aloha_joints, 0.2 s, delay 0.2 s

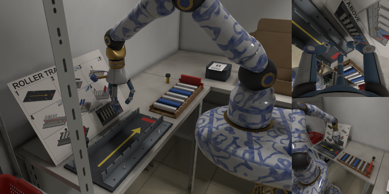R joints -31 40 -44 98 33 56 60, 537 1 101, -1 2 -100, 7 -100 -2, 40, tips 0 -27 147, 24 14 146, -24 14 147. Torso joints 510. Base. Camera 186 778 562, 26 -85 -46, -96 -29 -2
[-0.540, 0.696, -0.760, 1.715, 0.579, 0.983, 1.051, 0.28, 0.000, -0.027, 0.147, 0.024, 0.014, 0.146, -0.024, 0.014, 0.147, 0.510, 0.000, 0.000, 0.000]

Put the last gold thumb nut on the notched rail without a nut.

[-0.302, 0.647, -0.700, 1.759, 0.504, 0.941, 0.600, 0.28, 0.000, -0.027, 0.147, 0.024, 0.014, 0.146, -0.025, 0.014, 0.147, 0.510, 0.000, 0.000, 0.000]
